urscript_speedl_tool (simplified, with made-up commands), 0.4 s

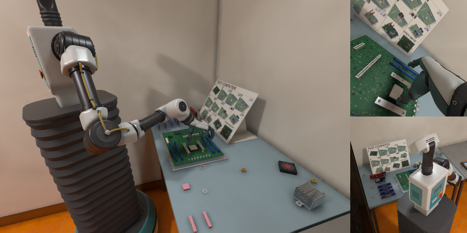R 100 436 688, 5 100 2, 96 -5 28, 96, tips 15 -12 123, 24 102 125, 6 106 125, -10 40 66, -22 39 59. Base. Camera 510, -2 41 91, 100 6 0

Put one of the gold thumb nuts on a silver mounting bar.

speedl(in_tool([-0.073, 0.044, -0.010, 0.00, 0.00, 0.07]), a=5)
rq_move(66)
set_thumb([-0.002, 0.048, 0.004])
set_index([-0.001, -0.034, 0.004])
set_middle([0.000, -0.033, 0.000])
set_ring([0.000, 0.000, 0.000])
set_little([0.000, 0.000, 0.000])
set_base([0.000, 0.000, 0.000])
